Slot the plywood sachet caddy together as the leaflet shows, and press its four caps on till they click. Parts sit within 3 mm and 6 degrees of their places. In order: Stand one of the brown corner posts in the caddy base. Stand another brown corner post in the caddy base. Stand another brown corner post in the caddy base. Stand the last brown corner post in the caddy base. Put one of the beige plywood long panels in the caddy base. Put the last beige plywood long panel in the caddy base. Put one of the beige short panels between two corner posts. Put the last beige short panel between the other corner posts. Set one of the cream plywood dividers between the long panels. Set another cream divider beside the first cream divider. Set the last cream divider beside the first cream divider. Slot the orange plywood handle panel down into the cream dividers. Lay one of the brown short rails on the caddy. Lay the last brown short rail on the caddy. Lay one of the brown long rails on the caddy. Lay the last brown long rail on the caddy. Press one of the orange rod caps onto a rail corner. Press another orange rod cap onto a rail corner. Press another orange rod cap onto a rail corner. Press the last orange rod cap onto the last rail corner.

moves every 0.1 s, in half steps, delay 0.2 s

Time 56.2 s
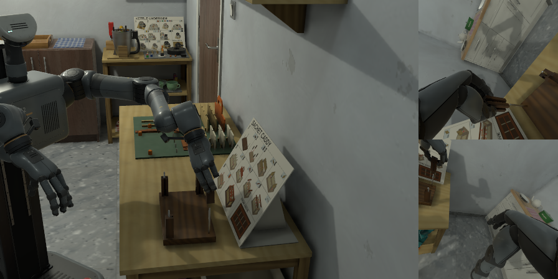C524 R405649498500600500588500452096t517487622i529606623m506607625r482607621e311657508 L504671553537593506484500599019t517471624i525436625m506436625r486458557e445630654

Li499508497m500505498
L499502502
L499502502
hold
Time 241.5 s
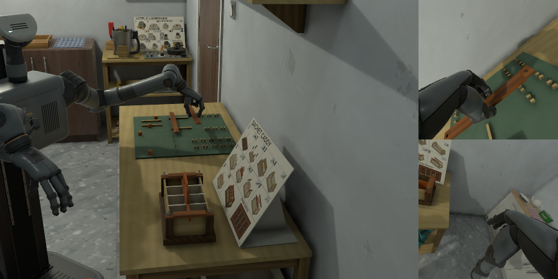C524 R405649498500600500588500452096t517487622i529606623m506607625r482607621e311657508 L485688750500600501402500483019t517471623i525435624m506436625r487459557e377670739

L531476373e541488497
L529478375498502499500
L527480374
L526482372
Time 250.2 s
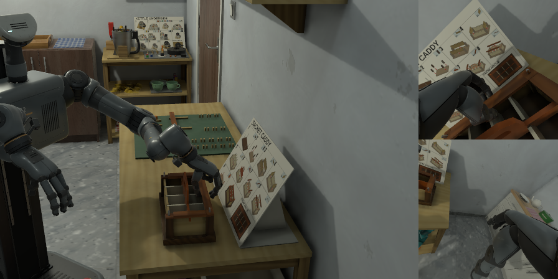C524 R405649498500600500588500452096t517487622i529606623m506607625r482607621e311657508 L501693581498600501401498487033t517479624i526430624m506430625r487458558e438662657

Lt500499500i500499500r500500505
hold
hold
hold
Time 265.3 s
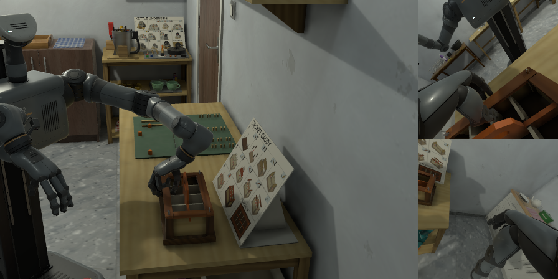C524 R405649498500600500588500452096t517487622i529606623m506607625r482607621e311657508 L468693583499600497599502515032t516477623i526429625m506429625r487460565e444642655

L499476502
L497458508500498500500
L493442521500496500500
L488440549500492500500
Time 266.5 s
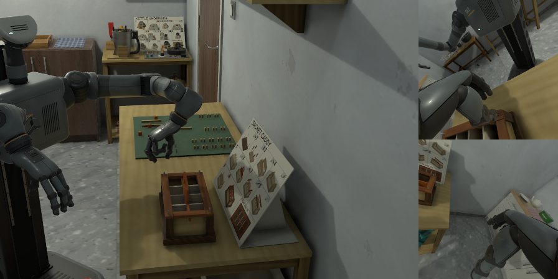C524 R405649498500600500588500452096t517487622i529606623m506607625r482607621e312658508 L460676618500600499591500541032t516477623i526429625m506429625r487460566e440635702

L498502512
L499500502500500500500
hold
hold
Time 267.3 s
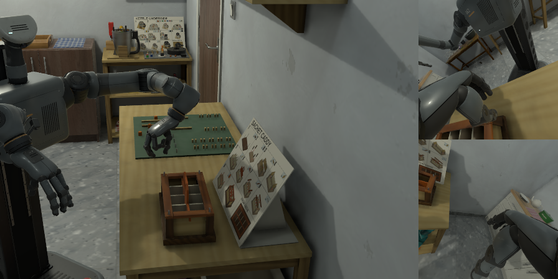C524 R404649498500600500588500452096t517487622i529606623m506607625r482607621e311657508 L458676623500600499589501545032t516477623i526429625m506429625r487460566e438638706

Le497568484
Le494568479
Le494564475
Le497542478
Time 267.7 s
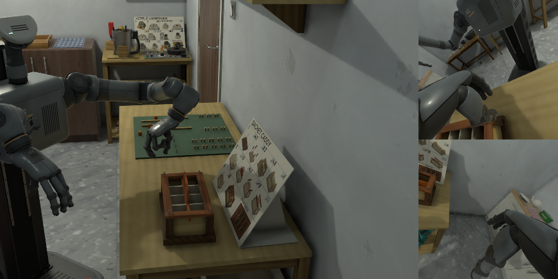C524 R405649498500600500588500452096t517487622i529606623m506607625r482607621e312658508 L458676623500600499589501545032t516477623i526429625m506429625r487460566e438651702

hold
hold
hold
L496496520e494486523
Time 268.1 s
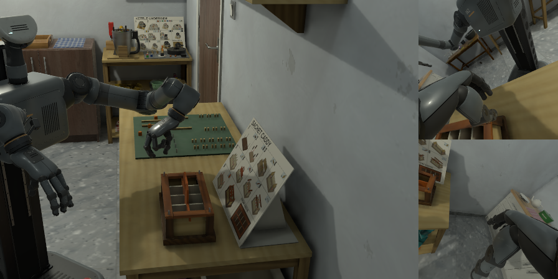C524 R405649498500600500588500452096t517487622i529606623m506607625r482607621e312658508 L458676623500600499589501545032t516477623i526429625m506429625r487460566e437657700

L490492543500498500500e487464553
L482496572500496500500e470446585
L475504595500494500500e450446601
L471512613500490500500e430458603
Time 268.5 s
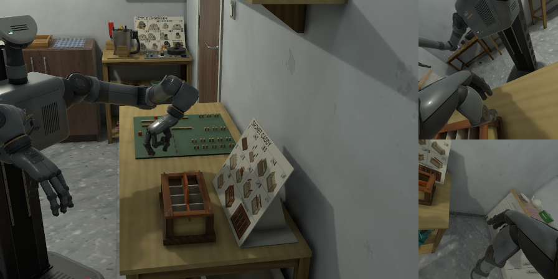C524 R405649497500600500588500452096t517487622i529606623m506607625r482607621e312658508 L456675631500600499589500546032t516477623i526429625m506429625r487460566e434650710

L471516619499488502500e414456602
L474516611501490503500e415452584
L476516597502492501500e422472563
L476518591502490501500e424506551
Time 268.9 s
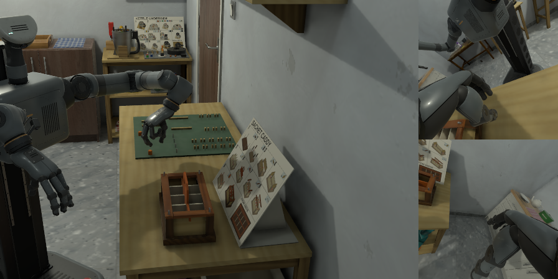C524 R405649498500600500588500452096t517487622i529606623m506607625r482607621e312658508 L450678656500600499585501553032t516477623i526429625m506429625r487460566e417640732

L476524599502490501500
L473528613502488501500
L472534623502488501500e400524541
L472542623502488501500e404490536
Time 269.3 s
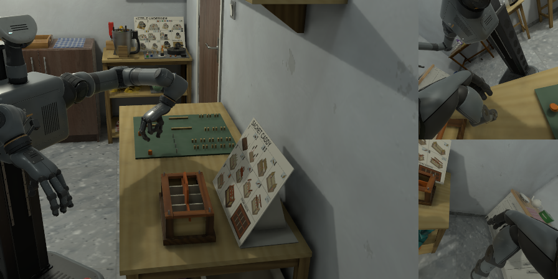C524 R405649498500600500588500452096t517487622i529606623m506607625r482607621e312658508 L445683676501600499581500559032t516477623i526429625m506429625r487460566e399646742

L475550601504492501500e424476525
L481556578504494501500e447486514
L491552547
L498542518
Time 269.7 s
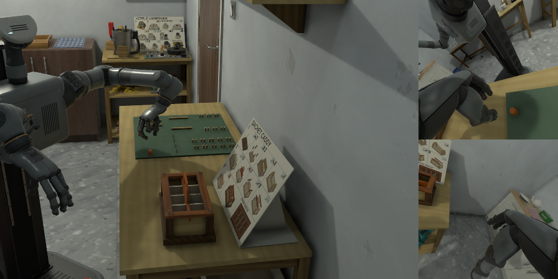C524 R404649498500600500588500452096t517487622i529606623m506607625r482607621e312657508 L439693698500600500577500564032t516477623i526429625m506429625r487460566e382643748

L499526504
L500514500
L500506500
L500502500
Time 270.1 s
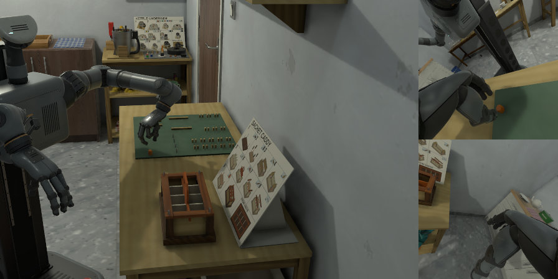C524 R405649498500600500588500452096t517487622i529606623m506607625r482607621e312658508 L439699701500600500577500564032t516477623i526429625m506429625r487460566e380645748

hold
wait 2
L500508500m500501500
L500516500
L500520500
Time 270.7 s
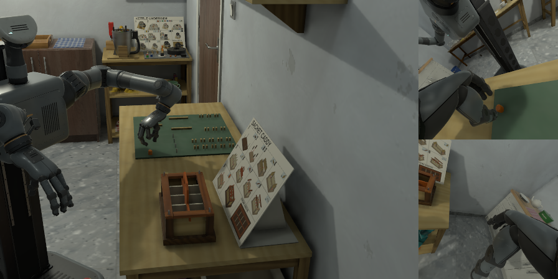C524 R405649498500600500588500452096t517487622i529606623m506607625r482607621e312658508 L439700700500600500577500564032t516477623i526429625m506429625r487460566e381645748

L499520502
L499520502
L500520500
L500520500
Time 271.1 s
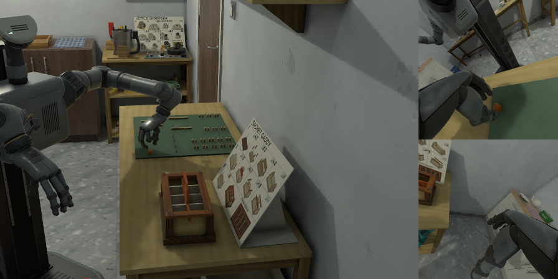C524 R405649498500600500588500452096t517487622i529606623m506607625r482607621e312658508 L439704701500600500577500564031t516477623i526429625m506429625r487460566e381646748

L500520500
L500518500e502496501
L500518500
L500512500
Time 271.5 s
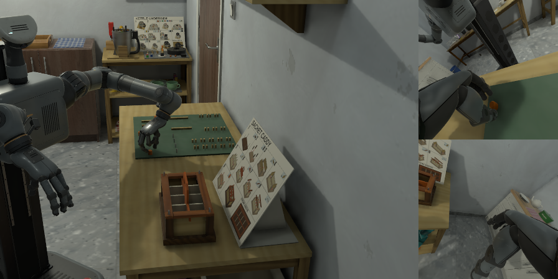C524 R405649498500600500588500452096t517487622i529606623m506607625r482607621e312658508 L439709701500600500577500564031t516477623i526429625m506429625r487460566e381646747

L500506500
hold
hold
L500500500
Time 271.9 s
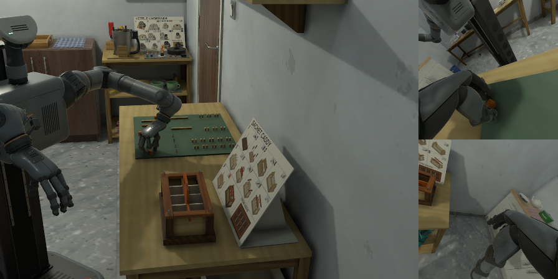C524 R405649498500600500588500452096t517487622i529606623m506607625r482607621e312658508 L439711701500600500577500564031t516477623i526429625m506429625r487460566e382646747

hold
Lt501498500i500503500m500503500
Lt501495500i500505500m500506500
Li500505500
Lt500496500i500505500m500506500
Lt500497500i500505500m500506500
Lt500497500i500505500m500506500
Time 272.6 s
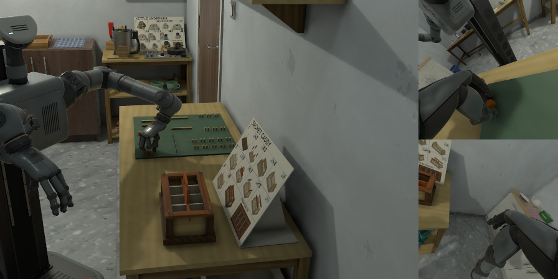C524 R405649498500600500588500452096t517487622i529606623m506607625r482607621e312658508 L439711701500600500577500564022t517473623i525434625m506435625r487460566e382646747

Lt500496500i499505500m500506500
Lt500496500i499505500m500506500
Lt500501500i499506500m500501499
Li500504500
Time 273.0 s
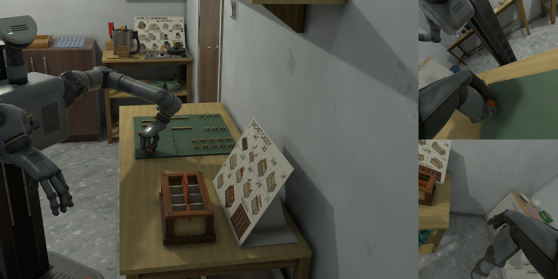C524 R405649498500600500588500452096t517487622i529606623m506607625r482607621e312658508 L439711701500600500577500564013t517470624i525440625m506442625r487460566e382646747

Lt500494498i500502499m500504498
Lt501487497i500503498m500506498r500500498
Lt501490498i500501499m500505499r500500497
L498490499t501490498i500503499
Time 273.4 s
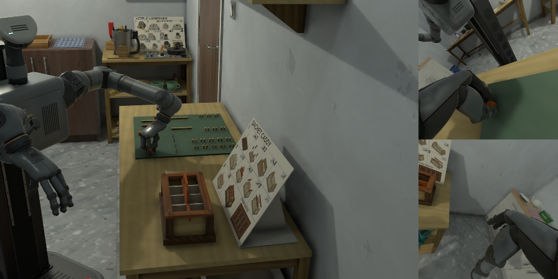C524 R405649498500600500588500452096t517487622i529606623m506607625r482607621e312658508 L439711701500600500577500564011t517470623i524442625m506443624r487460566e382646747

L498480499i500504499m500506498r500500497
L501468496i500505498r500500497
L504456493m500506497
L513450481r500500497
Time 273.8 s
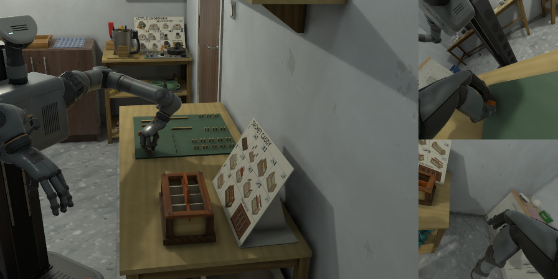C524 R405649498500600500588500452096t517487622i529606623m506607625r482607621e312658508 L438708701500600500577500564010t517469623i525442625m506443625r487460562e381645748

L520452471e527484496
L520464471e529484495
L514478477i500504499r500499498e522484497
L508490488e511492499
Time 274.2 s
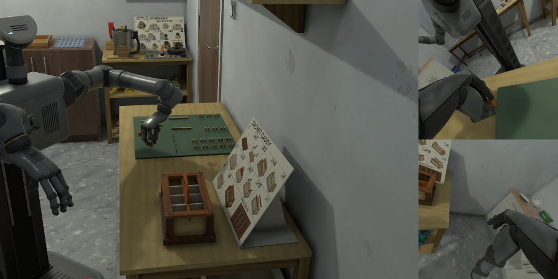C524 R405649498500600500588500452096t517487622i529606623m506607625r482607621e312657508 L442698696500600501577499564010t517469624i524442624m506444625r487460559e386643747

hold
L500498500r500499499
hold
hold
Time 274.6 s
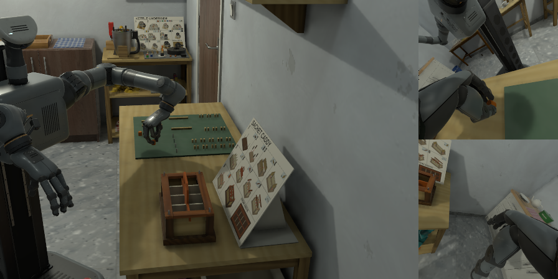C524 R405649498500600500588500452096t517487622i529606623m506607625r482607621e312658508 L443696694500600501577500564010t517469624i524442625m506444625r487459557e387642747

Le496524499
Le493550496
Le494558492
Le497548491
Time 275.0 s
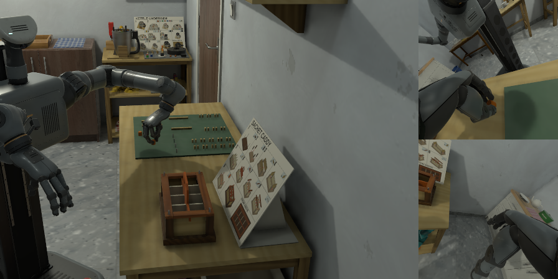C524 R405649498500600500588500452096t517487622i529606623m506607625r482607621e312658508 L443696694500600500577500564010t517469624i524442625m506444625r487458557e387647746

hold
hold
L508482496e512478502
L523464489e528448503
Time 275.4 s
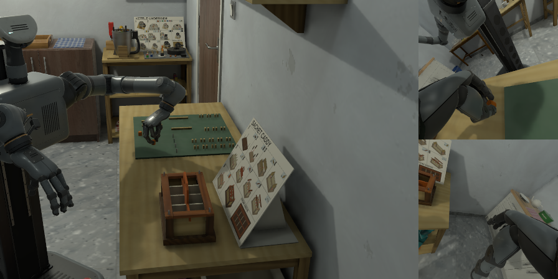C524 R405649498500600500588500452096t517487622i529606623m506607625r482607621e312657508 L443696694500600501577500564010t517469624i524442625m506444625r487458557e386653745

L552454471e562426491
L573454452498502499500e584424475
L571464450e580436470
L557476454t500489497m500507497r500499499
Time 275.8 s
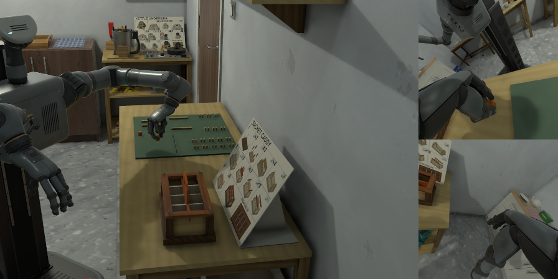C524 R404649498500600500588500452096t517487622i529606623m506607625r482607621e312658508 L453687688500600500577500564010t517469624i524442625m506444625r487458557e399639743

L549480459t500487496i500505498
L547482459m500508496
L552482452
L555484442500500500500
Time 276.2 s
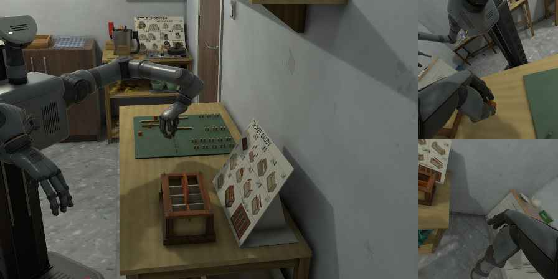C524 R404649498500600500588500452096t517487622i529606623m506607625r482607621e312658508 L465682679500600500577500564009t517469623i524442624m506444625r486457556e411631735

L557484435
L561482419
L566478397e579528408
L566478383501502498500e580504394
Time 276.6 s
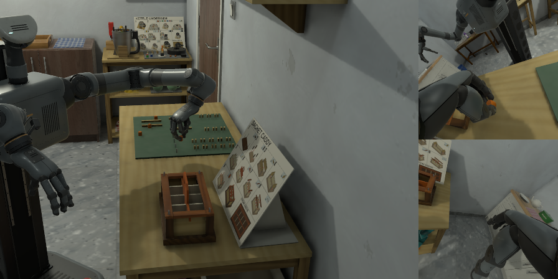C524 R405649498500600500588500452096t517487622i529606623m506607625r482607621e312658508 L477679665499600500577500564009t517469623i524442624m506444625r486457556e426643723

L561480375e571486389
L548486373e555488390
L540490372e545492384
L528496383
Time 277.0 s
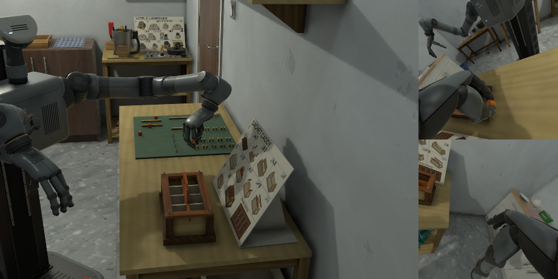C524 R405649498500600500588500452096t517487622i529606623m506607625r482607621e312658508 L490675639499600501578500563009t517469623i524442624m506444625r486457556e441642699

L517502398
L508512431
L504522463
L503522486498500499500
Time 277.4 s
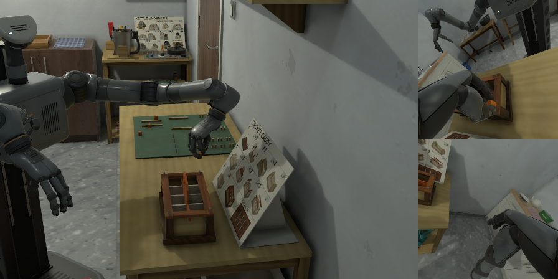C524 R404649497500600500588500452096t517487622i529606623m506607625r482607621e312658508 L495676617500600501578499563009t517469623i524442624m506444625r486457556e446641679

L501518496
L500512500
L498508499
hold
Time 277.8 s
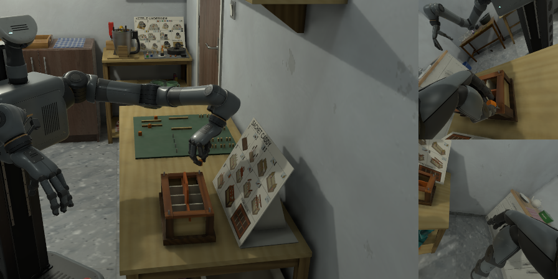C524 R405649498500600500588500452096t517487622i529606623m506607625r482607621e312658508 L495680615500600501578500563009t517469623i524442624m506444625r486457556e446643677

L499502502
hold
hold
L500502500498500499500
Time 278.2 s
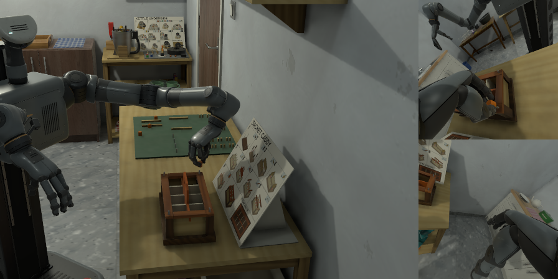C524 R405649498500600500588500452096t517487622i529606623m506607625r482607621e312658508 L495681615500600501578500563009t517469623i524442624m506444625r486457556e446643678

L500506500496500499500
L499508502494500498500
L499508502494500498500
L497506501494502498500
L497506501494502498500
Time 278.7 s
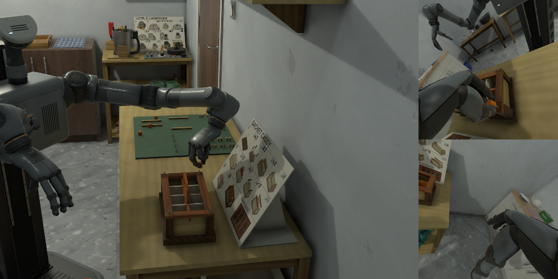C524 R405649498500600500588500452096t517487622i529606623m506607625r482607621e312658508 L495682615501600498578501563009t517469623i524442624m506444625r486457556e445644680

L497510501494500498500
L500514500
L500516500i500504499m500509495
L500518500
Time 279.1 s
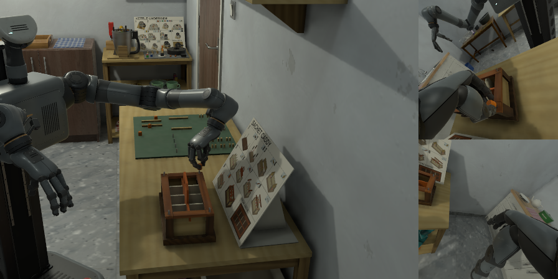C524 R405649498500600500588500452096t517487622i529606623m506607625r482607621e312658508 L494684615502600494578502562009t517469623i524442624m506444625r486457556e445646682

L500514500
L500508500
hold
hold
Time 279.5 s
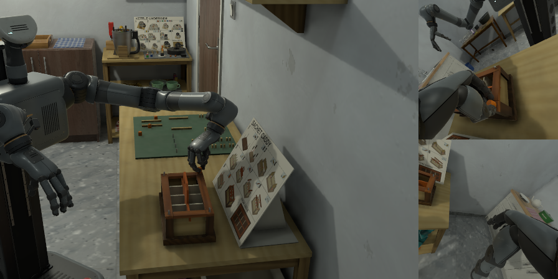C524 R405649498500600500588500452096t517487622i529606623m506607625r482607621e312658508 L494687615502600494578502562009t517468623i525442625m506444624r486457556e445647682

Lt501484495i500507498m500511495r500500501
L500502500t503471488i499513495m500516491r500500502
L500508500t505461481i499519492m500521487r500500501
L499514502
